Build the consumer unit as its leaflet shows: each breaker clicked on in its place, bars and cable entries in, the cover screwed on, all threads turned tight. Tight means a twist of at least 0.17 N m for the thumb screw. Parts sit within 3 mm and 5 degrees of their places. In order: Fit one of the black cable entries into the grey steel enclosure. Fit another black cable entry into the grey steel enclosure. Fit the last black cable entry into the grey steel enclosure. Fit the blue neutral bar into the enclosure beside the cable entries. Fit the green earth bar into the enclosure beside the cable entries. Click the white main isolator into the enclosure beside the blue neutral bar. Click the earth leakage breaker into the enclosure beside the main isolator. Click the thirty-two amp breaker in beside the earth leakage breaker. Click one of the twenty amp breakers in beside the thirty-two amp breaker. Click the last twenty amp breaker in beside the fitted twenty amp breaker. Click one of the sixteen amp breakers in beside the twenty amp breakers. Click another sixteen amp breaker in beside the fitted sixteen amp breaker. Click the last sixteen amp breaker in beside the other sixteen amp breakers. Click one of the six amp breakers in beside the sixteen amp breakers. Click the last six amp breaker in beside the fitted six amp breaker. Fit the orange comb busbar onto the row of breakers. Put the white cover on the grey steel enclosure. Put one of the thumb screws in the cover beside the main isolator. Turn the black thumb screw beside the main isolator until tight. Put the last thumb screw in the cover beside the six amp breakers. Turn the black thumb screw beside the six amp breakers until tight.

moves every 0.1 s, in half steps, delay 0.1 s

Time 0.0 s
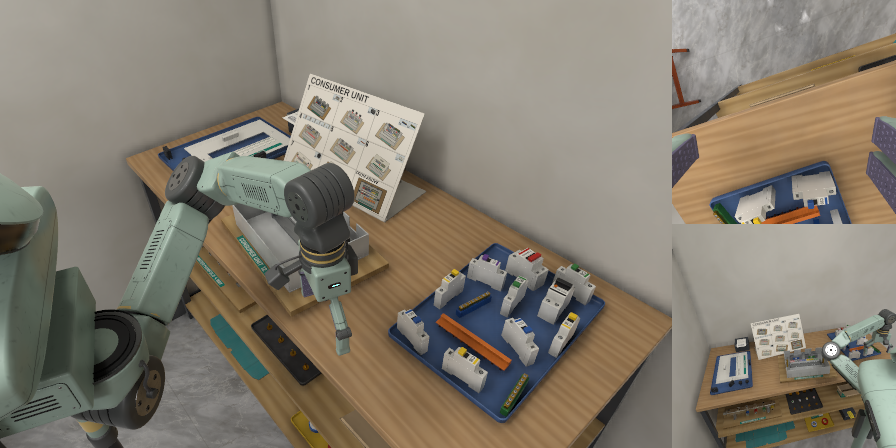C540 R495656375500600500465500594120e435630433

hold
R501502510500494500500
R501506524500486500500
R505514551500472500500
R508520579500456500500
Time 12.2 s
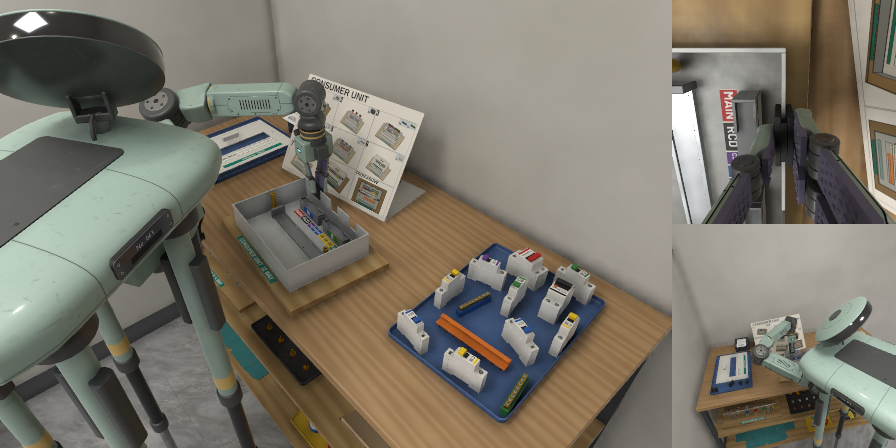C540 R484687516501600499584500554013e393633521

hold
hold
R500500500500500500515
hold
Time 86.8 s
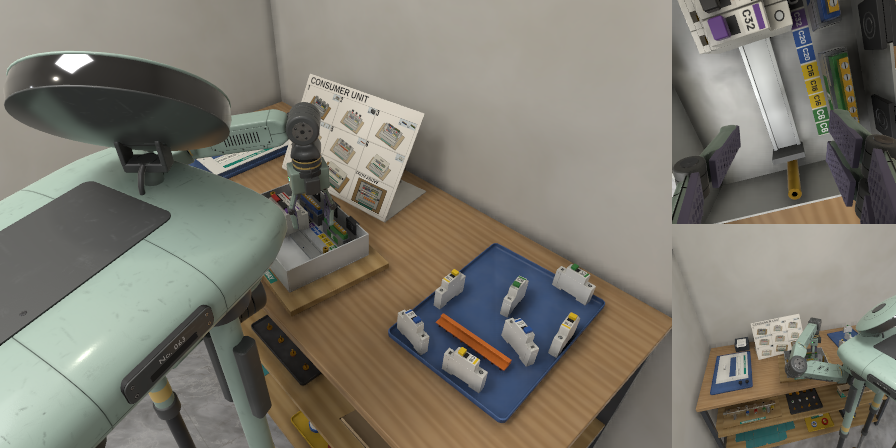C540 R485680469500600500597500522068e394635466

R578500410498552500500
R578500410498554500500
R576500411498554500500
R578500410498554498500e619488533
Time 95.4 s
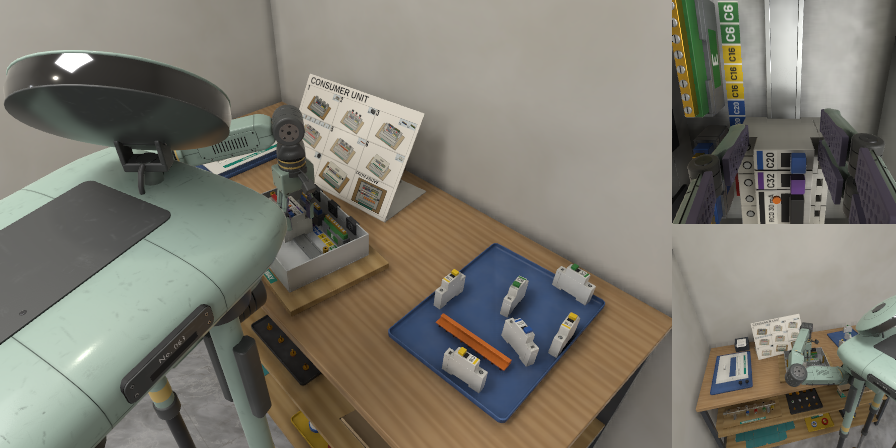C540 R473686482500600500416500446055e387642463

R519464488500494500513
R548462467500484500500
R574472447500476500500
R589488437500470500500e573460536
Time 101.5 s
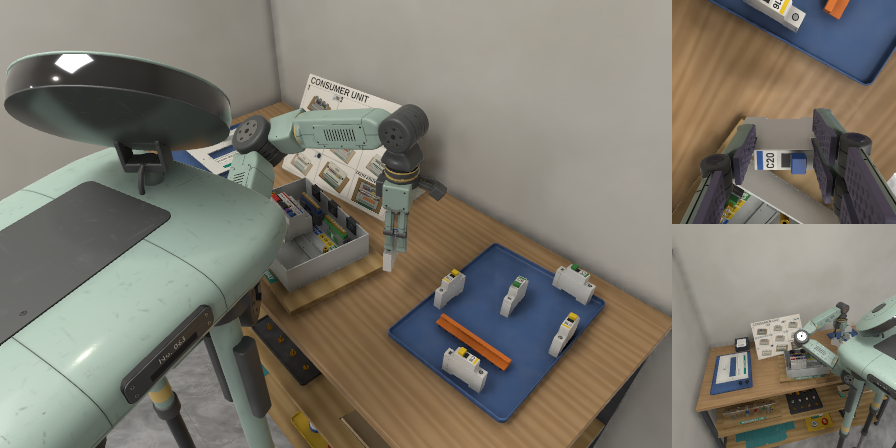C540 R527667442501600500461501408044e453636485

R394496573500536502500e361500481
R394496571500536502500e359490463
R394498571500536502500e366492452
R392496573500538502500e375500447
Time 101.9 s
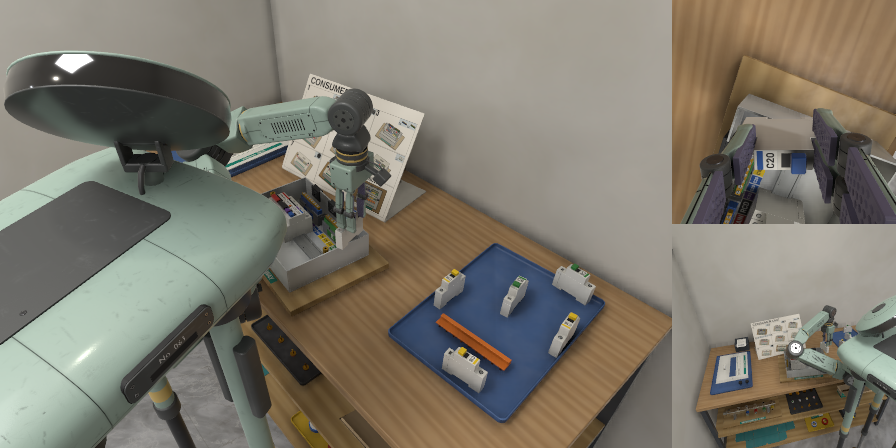C540 R504666458501600500438501421044e422636481

R394502571500538502500e386502440
R409528563502532502500e400502437
R426552551502526502500e419510445
R457556530e450502461
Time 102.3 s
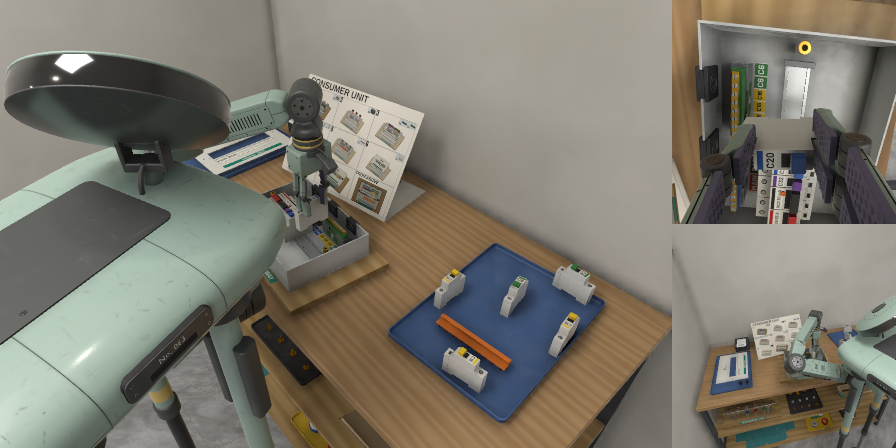C540 R482668473500600500420500441044e396636469

R483546512500504500500e474502479
R496524502
R500506500
hold
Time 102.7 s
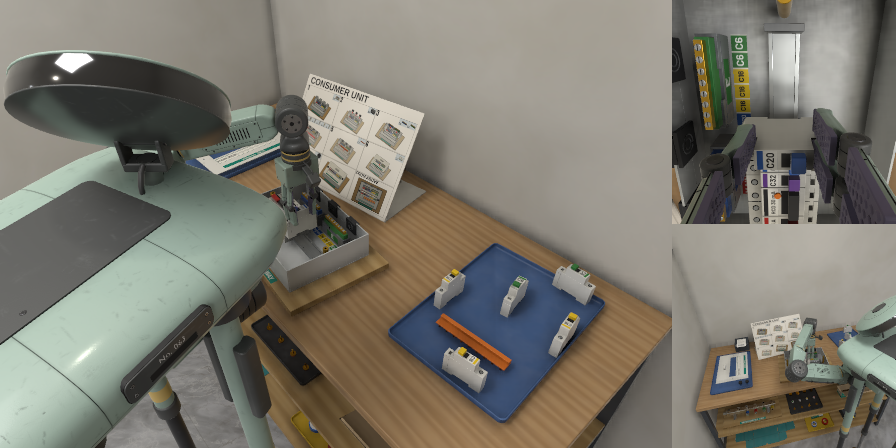C540 R476678477500600500416500446044e389638463

hold
R500512502
R497524506
R495526508502500500500
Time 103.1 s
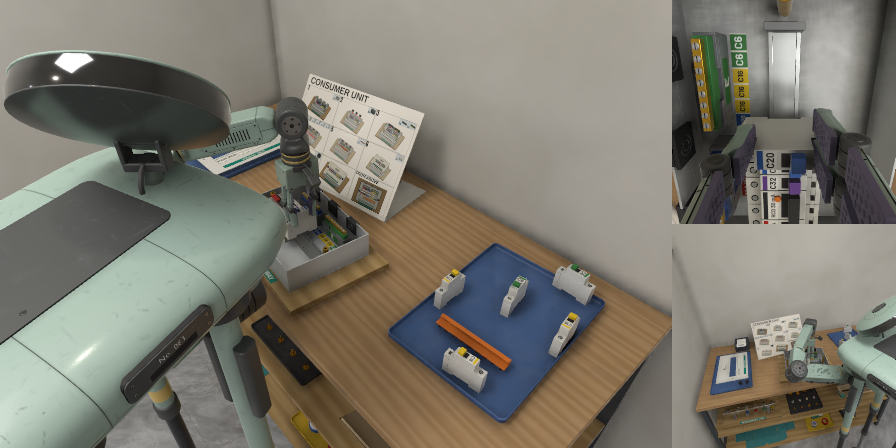C540 R476680477500600500416500446044e389638464

R495524506
R498522504
R500520502
R500522500
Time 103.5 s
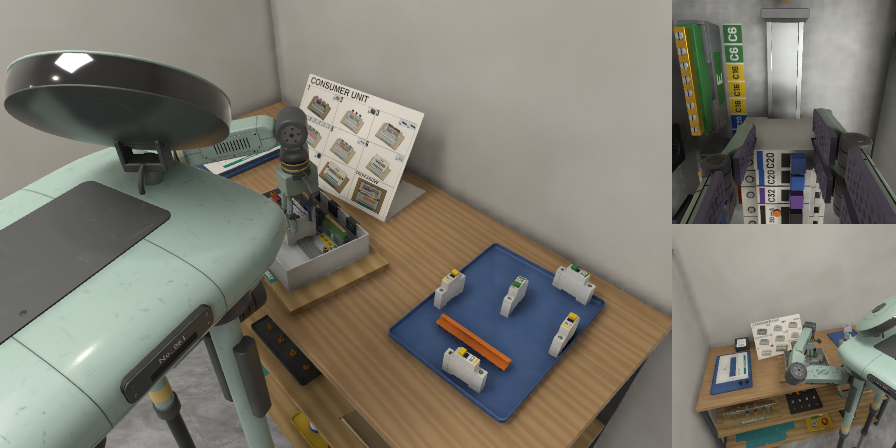C540 R475685478500600501416500446044e388641464

R500526500
R500528500
R500524500
R500512500
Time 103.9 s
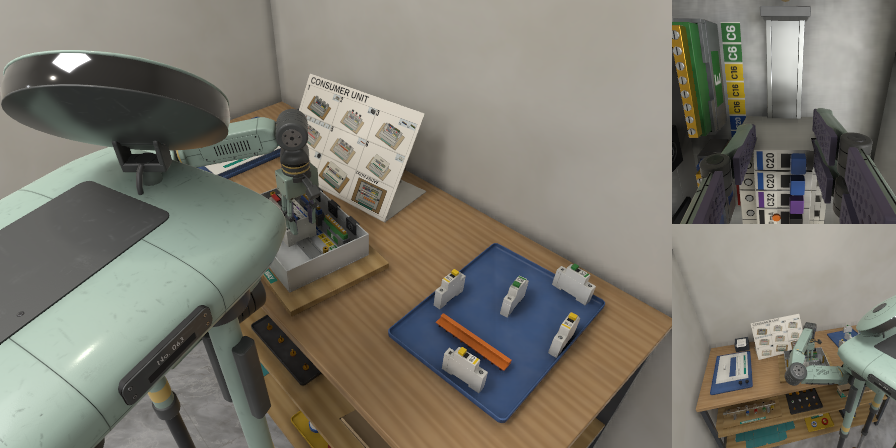C540 R475686478500600502416501446044e388642464

R500500500
R500498500
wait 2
R500498500498500500511
hold
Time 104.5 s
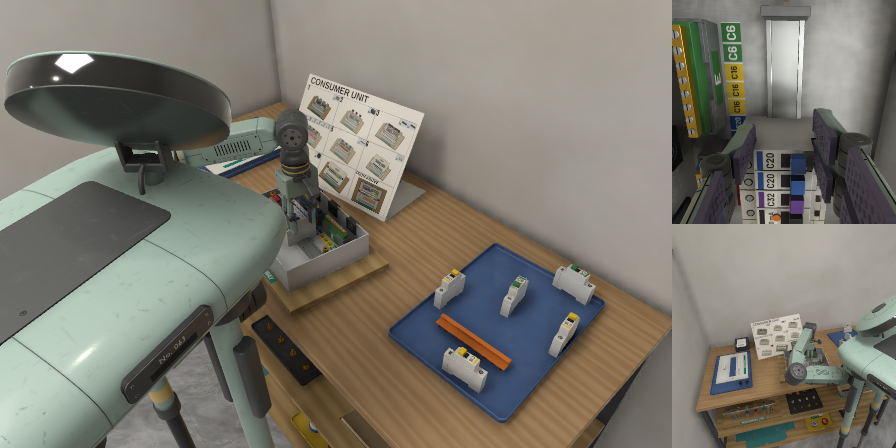C540 R475686478500600502416501446044e388642464

hold
hold
hold
hold
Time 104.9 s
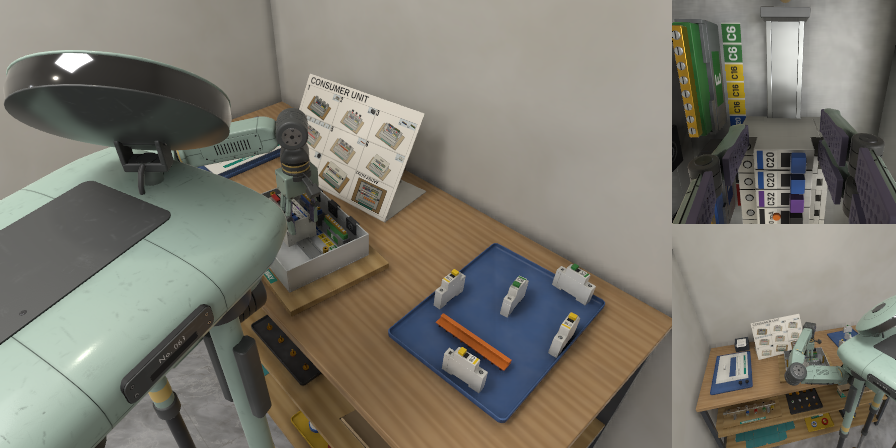C540 R475685478500600501416500446055e388642464

R500492500
R502476500
R521464490500500500513
R553462471500498500500
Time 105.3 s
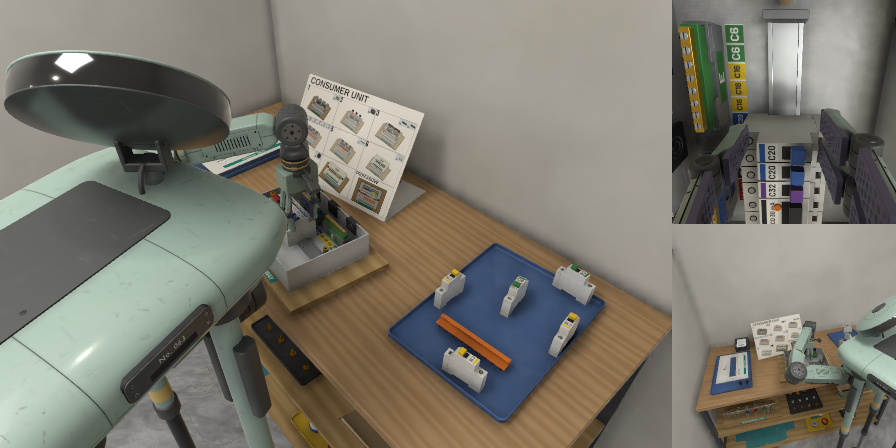C540 R476682478500600501416500445055e388640464

R583474456500496500500
R600490448500494500500
R606500447498494500500e603478551
R608504445498494498500e611492552
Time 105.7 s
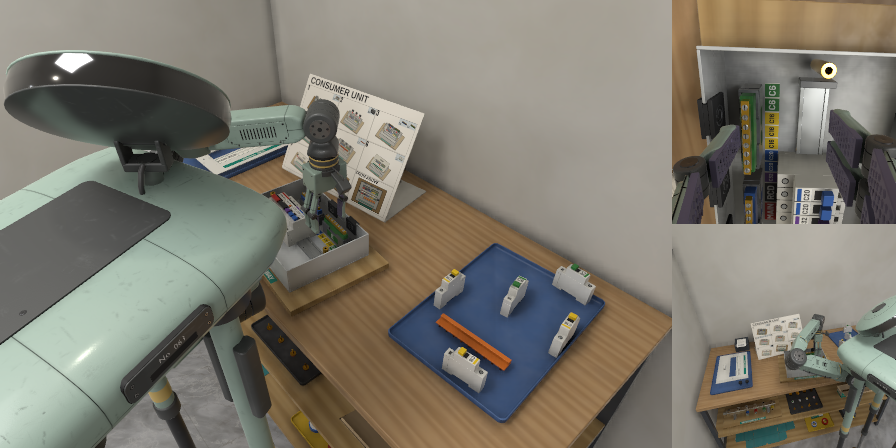C540 R494677468499600501418500443068e403631470

R608504445500494498500e619506551
R606504445500496498500e624506541
R608504445500496498500e631514534
R609504443500494498500e629504518
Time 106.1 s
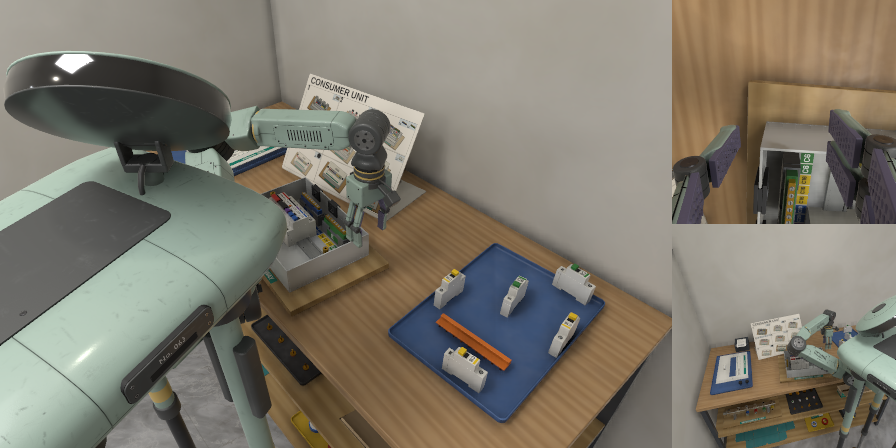C540 R518678456499600500420500440068e429630481

R609504443498494498500e628500503
R606502445500494498500e627514499
R606504447500494498500e624514489
R600504450500494498500
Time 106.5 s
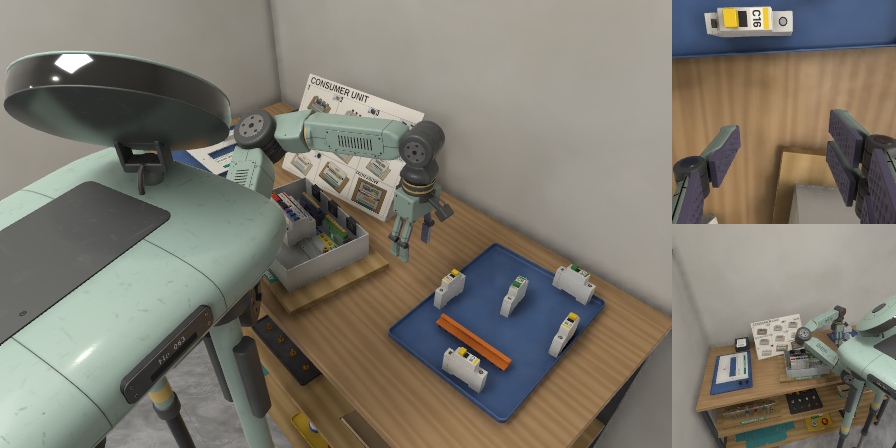C540 R541679444499600500423500436068e458632483

R581506460500496498500
R551512475
R523514490
R508508499
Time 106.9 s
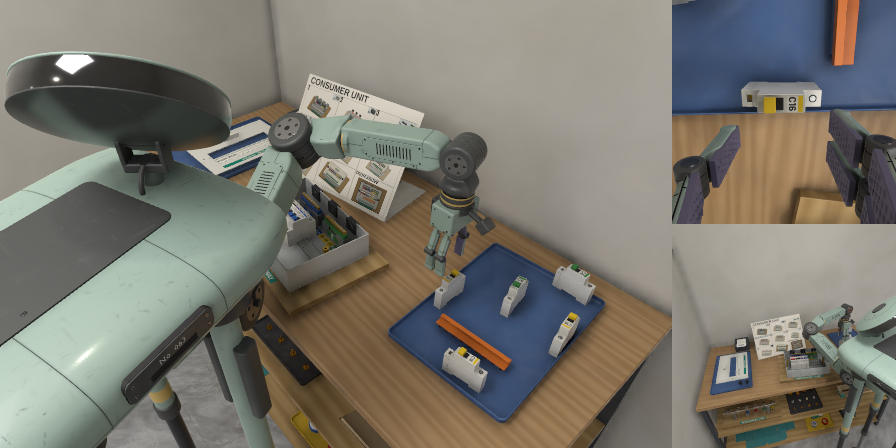C540 R556681436499600500425500434068e477632478

hold
hold
hold
R500512500500500500485
R500524500
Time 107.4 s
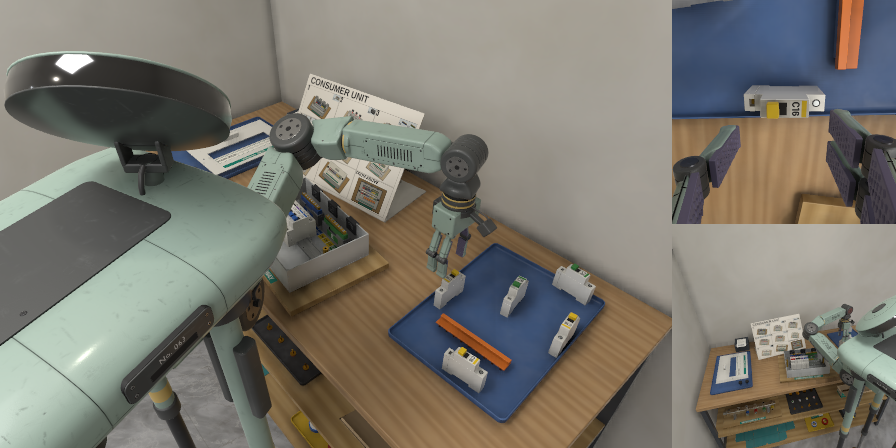C540 R557681436500600500425500434068e477632478

R498534500
R498538500
R500534500
R500526500
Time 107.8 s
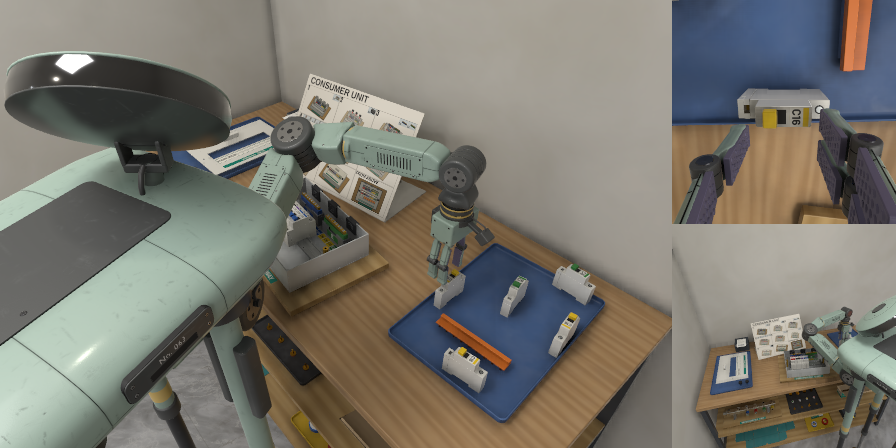C540 R557688436500600500425500434053e478635479

R500514500
hold
hold
R500500500500500500489
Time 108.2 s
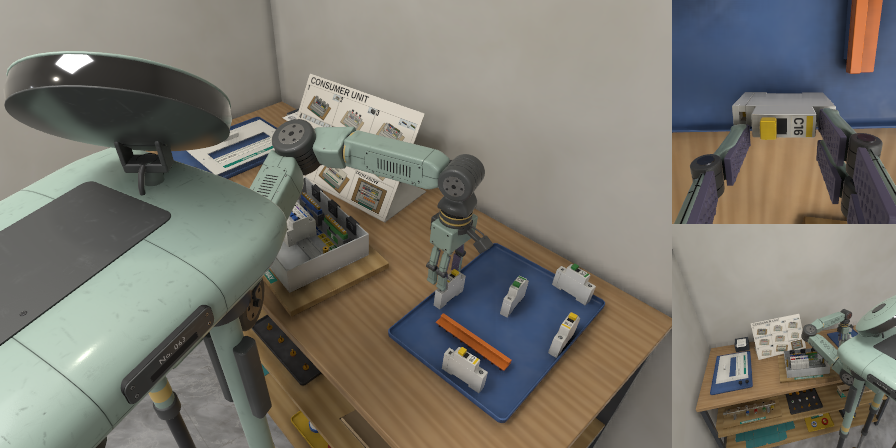C540 R557692436500600500425500434053e478637480

hold
hold
hold
hold
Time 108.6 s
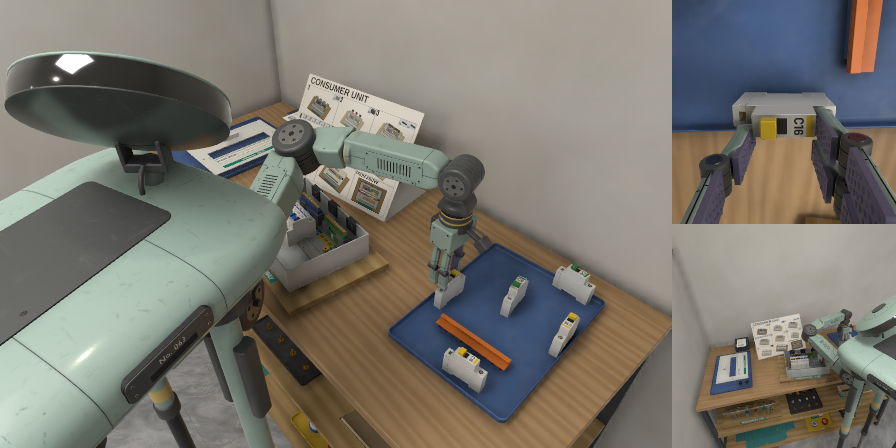C540 R557692436500600500425500434045e478637480

hold
R500482500500500500490
R500460500500500500490
R500424500500500500490
R496398502500496500500
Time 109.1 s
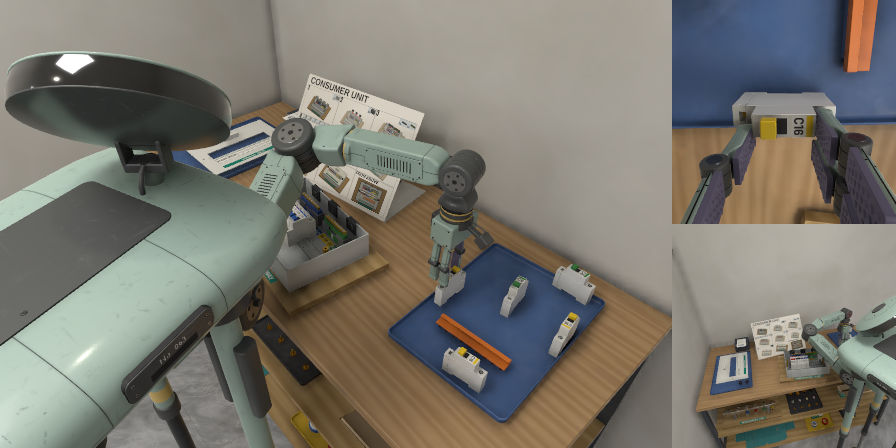C540 R557688436500600500425500434044e477635479

R479406508500480500500e481464490
R458428518500458500500e465486506
R436460531500430500500e436488515
R422486538500410502500e416494519
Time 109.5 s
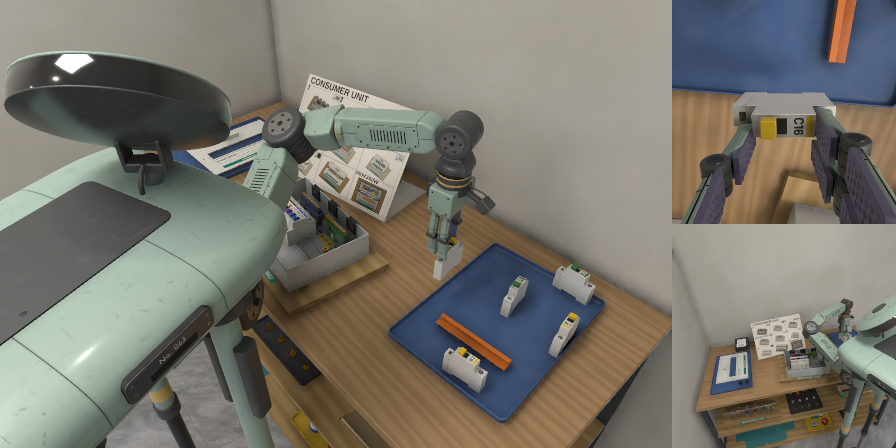C540 R552668438500600500436501423044e473628477

R413496541500404502500e408500518
R411498541498402500500e396492509
R409498543498398500500e393494505
R409498543500400502500e400502499
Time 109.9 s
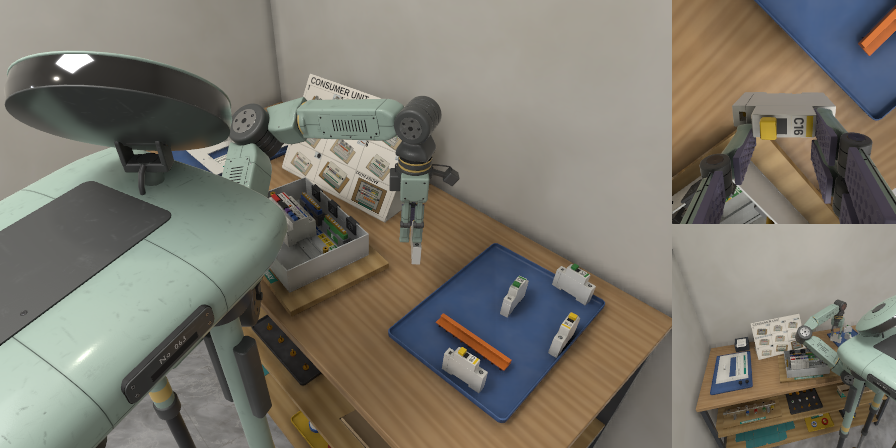C540 R534666447501600500501500400044e452627481

R411500543500402502500e395494487
R411500541500402502500e397498483
R409498541500400502500e400506479
R413498543498402502500e399496465
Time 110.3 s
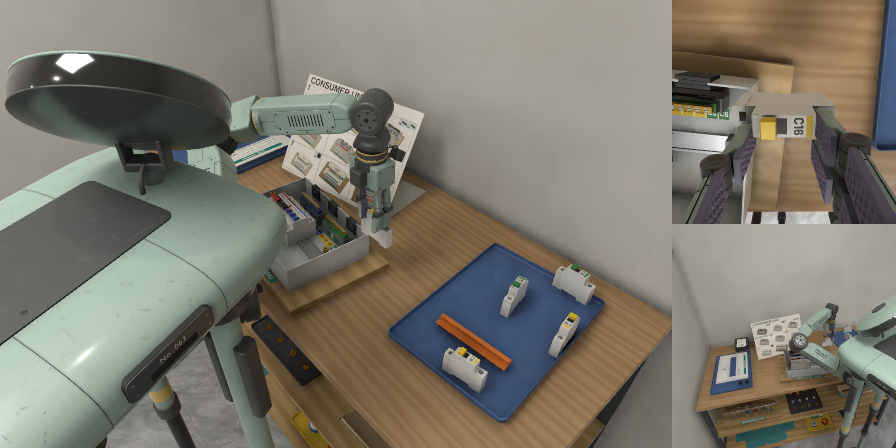C540 R514666456501600500570500429044e429626479

R413498543498402502500e397482449
R411498541500400502500e405496452
R416502537502402500500e416512457
R424510538500406500500e423504450
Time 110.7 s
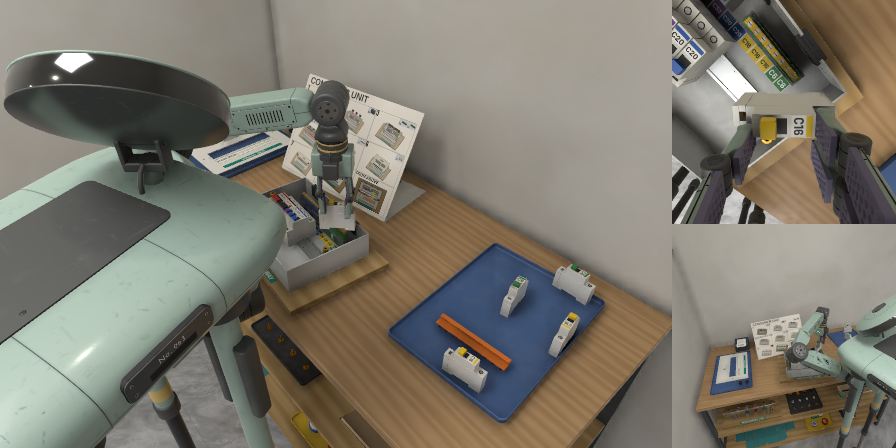C540 R495666465500600500600500496044e407626470

R436530531500426502500e437500451
R451548523500448502500
R470552513500472502500
R489542505
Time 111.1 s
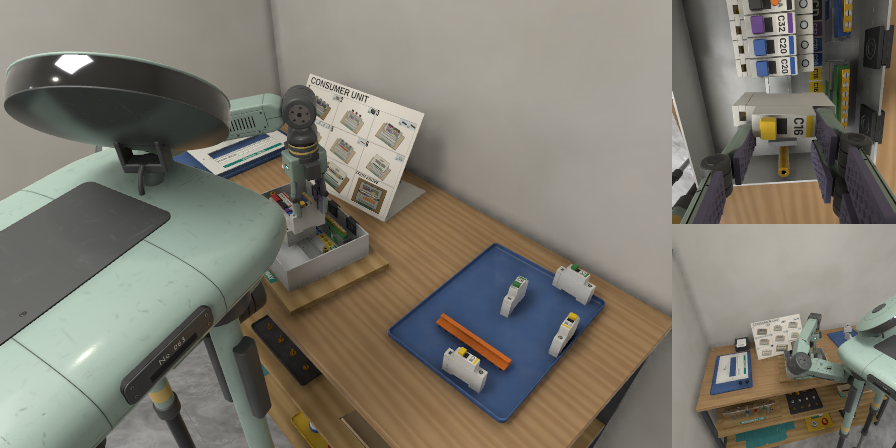C540 R480672472500600500586500551044e392628460

R498522500
R500508500
R500500500
hold
